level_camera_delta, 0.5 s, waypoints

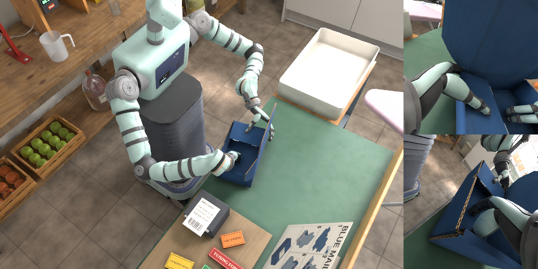R 48 1159 655, 8 100 -4, 54 0 84, 52, tips 13 8 105, 18 72 105, 3 72 106. L 160 1113 772, -31 45 -84, -95 -21 23, 81, tips 15 10 103, 18 -89 104, 3 -90 105. Base. Camera 1175, -5 82 57, 100 6 0

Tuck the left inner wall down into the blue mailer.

R513424518500488500502t499499500i500501500m500501500 L500501500500500499500t491502498i500500501m500500500 B500500500
